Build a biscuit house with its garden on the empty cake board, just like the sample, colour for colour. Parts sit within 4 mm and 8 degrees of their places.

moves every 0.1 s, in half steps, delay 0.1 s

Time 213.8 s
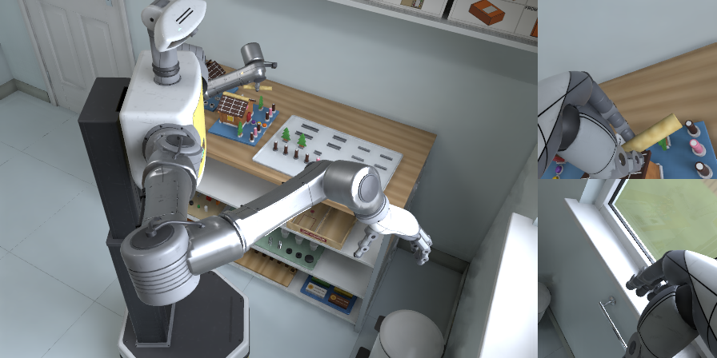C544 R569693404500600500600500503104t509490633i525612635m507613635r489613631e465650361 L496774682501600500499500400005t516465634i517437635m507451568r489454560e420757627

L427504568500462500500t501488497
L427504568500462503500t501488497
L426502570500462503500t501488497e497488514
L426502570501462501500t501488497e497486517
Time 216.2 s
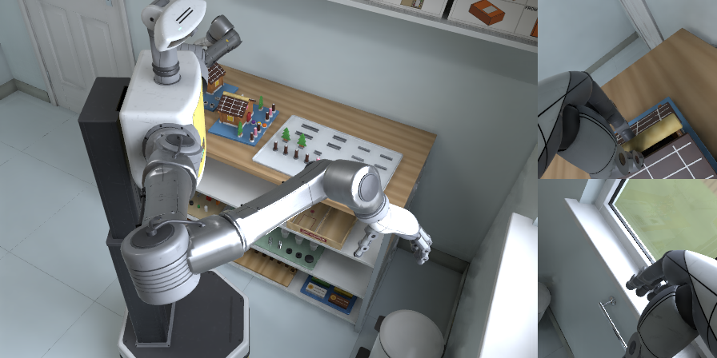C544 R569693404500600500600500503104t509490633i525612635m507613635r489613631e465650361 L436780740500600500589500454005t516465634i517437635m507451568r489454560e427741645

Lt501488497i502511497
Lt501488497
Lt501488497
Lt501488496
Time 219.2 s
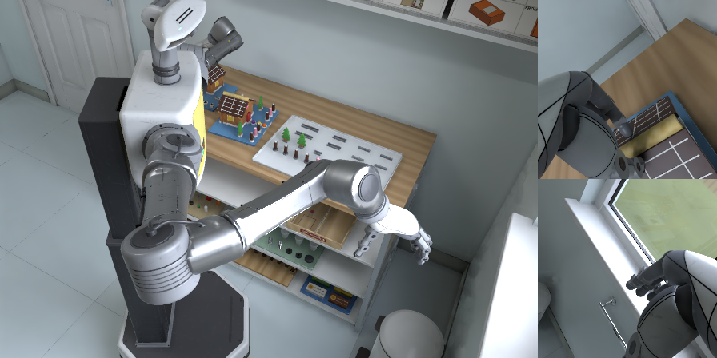C544 R569693404500600500600500503104t509490633i525612635m507613635r489613631e465650361 L436783739498600496590500457015t515471634i516427635m507453579r489457571e431740647

L499478499
L499460499m500500501
L503444492500504500500
L510436485500510500500
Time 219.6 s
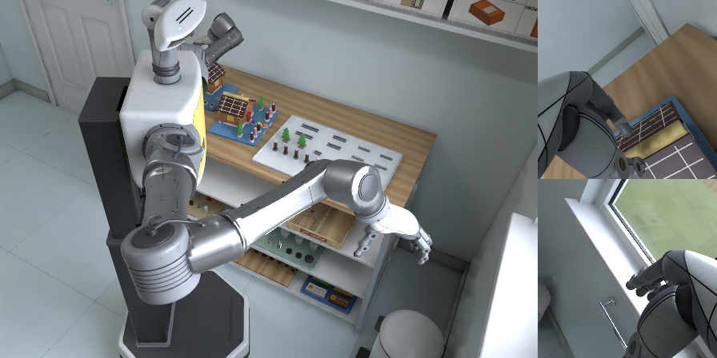C544 R569693404500600500600500503104t509490633i525612635m507613635r489613631e465650361 L437778739498600496590500456015t515471634i516427635m507453580r489457571e430739647

L525454471500522500500
L537480457500530500500e467524476
L541494450500534500500
L544498450500536500500
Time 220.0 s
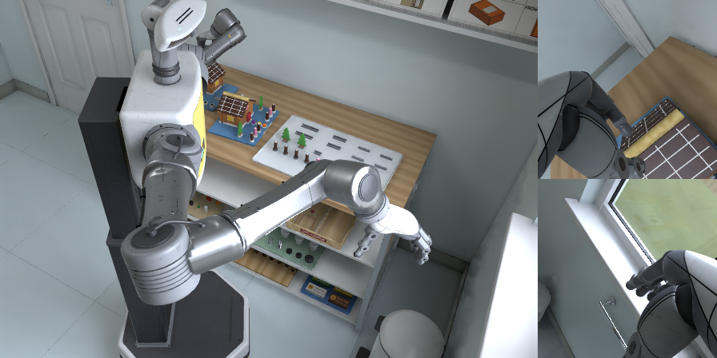C544 R569693404500600500600500503104t509490633i525612635m507613635r489613631e465650361 L443770732497600497581501441015t515471634i516427635m507453580r489457571e425741645

L546500449500538500500
L547500448499538499500
L548500446499538499500
L548502446499538499500
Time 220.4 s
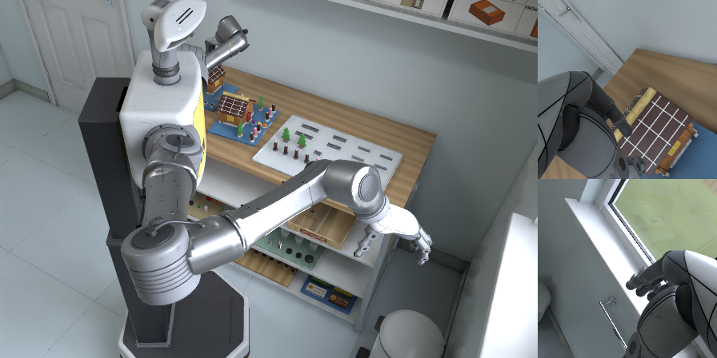C544 R569693404500600500600500503104t509490633i525612635m507613635r489613631e465650361 L453769722496600499561502421015t515471634i516427635m507453580r489457571e419747638

L549502444499536499500e477514475
L551504444500536497500e478512477
L553504442500538497500e481512477
L554504438499538499500e485512478
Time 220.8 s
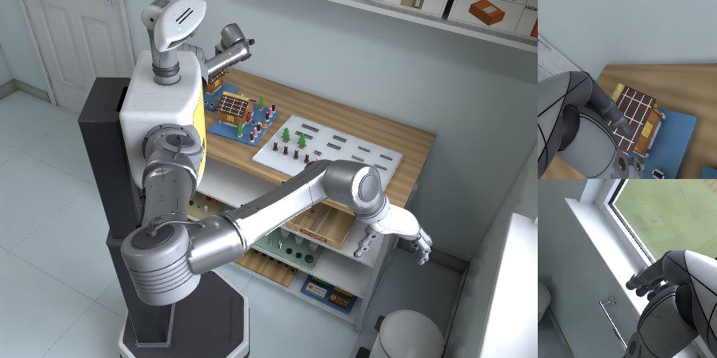C544 R569693404500600500600500503104t509490633i525612635m507613635r489613631e465650361 L464770710496600501538502407015t515471634i516427635m507453580r489457571e414751632

L557506435499538499500e489512480
L562508434500538497500e491512481
L566506430500536497500e496510484
L569506424499536499500e502510487
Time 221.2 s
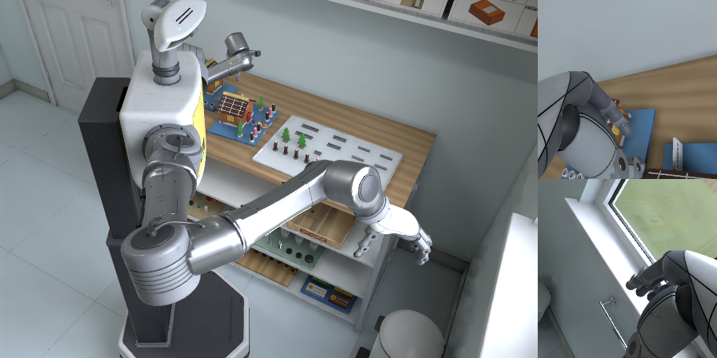C544 R569693404500600500600500503104t509490633i525612635m507613635r489613631e465650361 L477771696497600503511503401015t515471634i516427635m507453580r489457571e411753628

L570508423499536499500e506512489
L572510422500534497500e513514491
L575510422499530496500e520516492
L573514423497528497500
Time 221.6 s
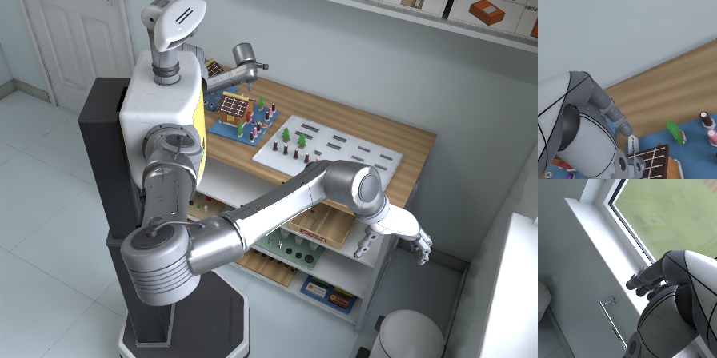C544 R569693404500600500600500503104t509490633i525612635m507613635r489613631e465650361 L493773679498600505486504401015t515471634i516427635m507453580r489457571e412755625

L570522423499526499500
L570528423500524497500
L569532424499520496500
L570532426497518497500e541522486
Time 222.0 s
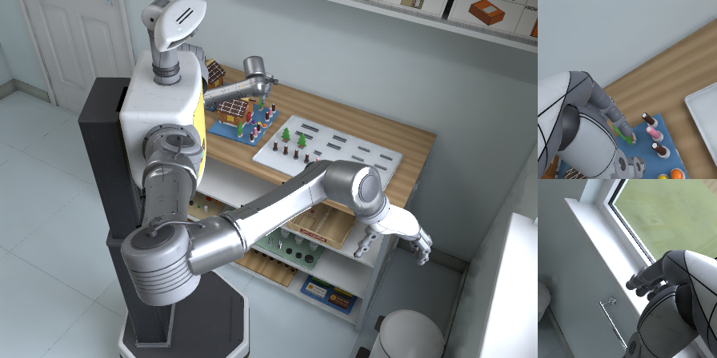C544 R569693404500600500600500503104t509490633i525612635m507613635r489613631e465650361 L509778663500600505468505406015t515471634i516427635m507453580r489457571e418760623

L569532424499516499500e544520486
L566534427500516497500
L556536440500512497500
L544536453499510499500
